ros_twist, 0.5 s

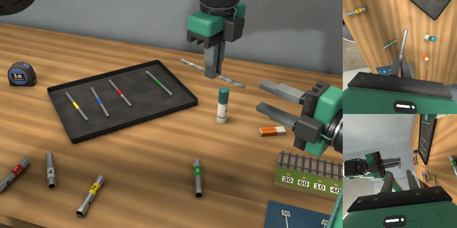R 747 38 232, -26 96 0, -1 0 -100, 36. L 720 154 240, -1 1 -100, 97 26 -1, 7. Camera 296 -341 624, 44 67 -60, 83 -55 0

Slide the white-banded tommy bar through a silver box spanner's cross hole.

right_twist: {linear: {x: -0.012, y: 0.099, z: 0.000}, angular: {x: 0.00, y: 0.00, z: 0.00}}
right_gripper: {position: 0.036}
left_twist: {linear: {x: 0.000, y: 0.000, z: 0.000}, angular: {x: 0.00, y: 0.00, z: 0.00}}
left_gripper: {position: 0.000}
